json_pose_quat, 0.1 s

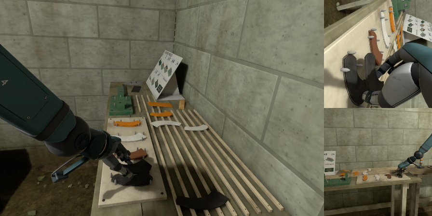R 526 -417 61, -2 -58 -81, 100 -5 1, 18, tips 16 25 124, 16 70 125, 7 46 63. Base. Camera 82 -396 425, 90 -21 -38, -21 -98 5
{"arm": {"position": [0.526, -0.417, 0.061], "rotation": [0.215, 0.691, 0.654, -0.219], "gripper": 0.018, "thumb": [0.016, 0.025, 0.124], "index": [0.016, 0.070, 0.125], "middle": [0.007, 0.046, 0.063]}, "base": [0.000, 0.000, 0.000]}

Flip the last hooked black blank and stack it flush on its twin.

{"arm": {"position": [0.526, -0.418, 0.056], "rotation": [0.217, 0.693, 0.652, -0.219], "gripper": 0.003, "thumb": [0.019, 0.053, 0.115], "index": [0.019, 0.042, 0.115]}}
